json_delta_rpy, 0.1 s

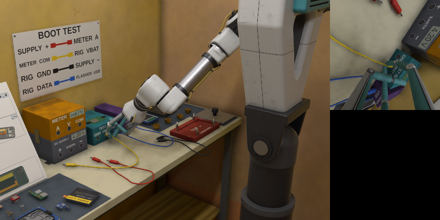R 678 -178 28, 65 1 -76, 76 2 65, 34, tips 0 53 154, 8 4 200, -7 3 200. Base. Camera -296 766 646, 57 -74 -36, -79 -62 1

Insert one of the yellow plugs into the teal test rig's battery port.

{"arm": {"index": {"index_x": 16.9, "index_y": -1.1, "index_z": 3.4}, "middle": {"middle_x": -19.7, "middle_y": 1.7, "middle_z": 3.5}}}
